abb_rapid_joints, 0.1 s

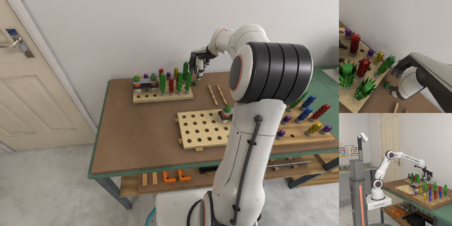R joints 12 22 90 16 39 -50, 748 -75 91, 3 1 -100, 98 18 3, 39, tips 21 36 177, 34 97 179, 9 97 178, -14 57 94, -30 56 85. Torso joints 326. Base. Camera 19 148 629, 65 -7 -76, -10 -100 0
MoveAbsJ [12.4,22.1,90.4,16.0,38.8,-50.0], vmax, fine, tool0;
g_MoveTo 39.0;
Set_thumb [20.9,36.3,176.8];
Set_index [34.3,96.6,178.7];
Set_middle [9.2,96.6,178.2];
Set_ring [-13.8,56.8,93.8];
Set_little [-30.0,55.6,84.9];
Set_torso [325.9];
Set_base [0.0,0.0,0.0];

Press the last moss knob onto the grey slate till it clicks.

MoveAbsJ [12.5,22.3,91.9,18.2,36.5,-51.3], vmax, fine, tool0;
g_MoveTo 39.2;
Set_thumb [20.9,35.6,176.8];
Set_index [34.3,95.8,178.7];
Set_ring [-13.9,57.3,93.6];
Set_little [-30.0,55.5,84.5];
Set_base [0.0,-0.2,0.0];
